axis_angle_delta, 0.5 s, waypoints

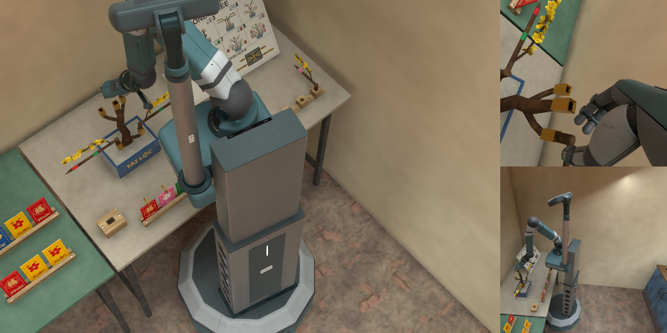R 431 221 327, 45 -24 -86, 35 93 -8, 31, tips 16 20 124, 22 68 125, 4 65 125. Base. Camera -903 436 2172, 43 -22 -88, -46 -89 -1

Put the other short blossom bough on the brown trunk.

position: 4.0 -4.9 7.6; rotation: 0.41 0.10 -0.91 18.5; gripper: 4.6; thumb: -0.1 -0.4 0.1; index: -0.1 0.9 0.0; middle: 0.0 1.2 0.0
base: 0.0 0.0 0.0
